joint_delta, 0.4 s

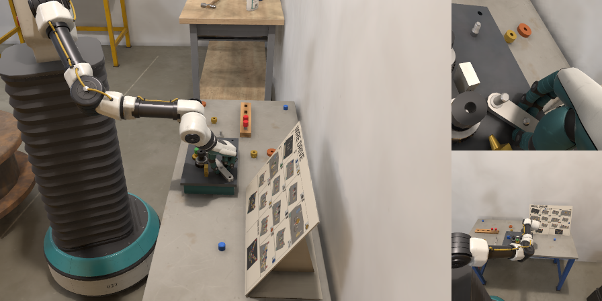R joints 10 51 67 72 -54 -39, 434 -571 870, 0 0 -100, 97 22 0, 18, tips 14 29 124, 23 62 125, 6 62 125, -10 43 56, -22 42 50. Torso joints 443. Base. Camera 89 -1609 1696, 27 78 -57, 94 -33 0

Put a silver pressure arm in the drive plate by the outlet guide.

R498502503502501502510t500495500i500506500m500506500r500500500l501500500 B500500500
